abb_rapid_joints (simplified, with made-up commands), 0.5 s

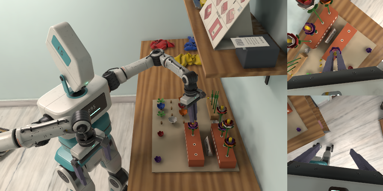R joints -31 137 57 105 132 -92 51, 384 -217 341, 0 0 -100, 0 -100 0, 128. L joints 113 63 -108 92 98 -85 17, 506 377 193, 14 -3 -99, -19 -98 0, 13. Torso joints 389. Base. Camera 945 -559 1164, -50 61 -61, 80 59 -8
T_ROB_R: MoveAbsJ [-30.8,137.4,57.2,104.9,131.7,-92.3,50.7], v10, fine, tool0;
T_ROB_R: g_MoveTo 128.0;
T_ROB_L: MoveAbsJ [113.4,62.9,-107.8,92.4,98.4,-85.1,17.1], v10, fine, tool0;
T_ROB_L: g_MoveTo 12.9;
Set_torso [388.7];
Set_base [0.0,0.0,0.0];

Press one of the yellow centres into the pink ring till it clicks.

T_ROB_L: MoveAbsJ [112.5,63.2,-107.9,92.9,97.8,-84.1,17.3], v20, fine, tool0;
T_ROB_L: g_MoveTo 0.3;
